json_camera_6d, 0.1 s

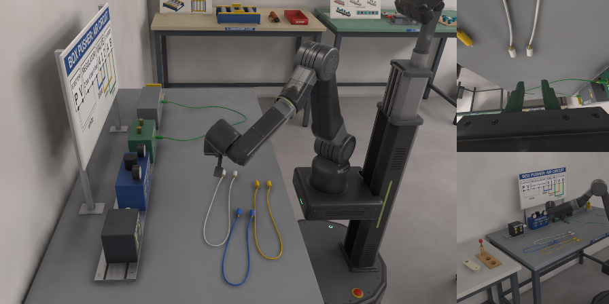R -17 7 1279, 0 22 97, -100 -4 1, 29. Base. Camera 791, 3 -85 -53
{"arm": {"position": [-0.017, 0.007, 1.279], "rotation": [-0.045, 0.974, -0.223, -0.999, -0.045, 0.006], "gripper": 0.029}, "base": [0.000, 0.000, 0.000]}

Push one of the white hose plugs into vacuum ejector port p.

{"arm": {"position": [-0.016, 0.026, 1.288], "rotation": [-0.083, 0.976, -0.202, -0.996, -0.071, 0.061], "gripper": 0.029}, "base": [0.000, 0.000, 0.000]}
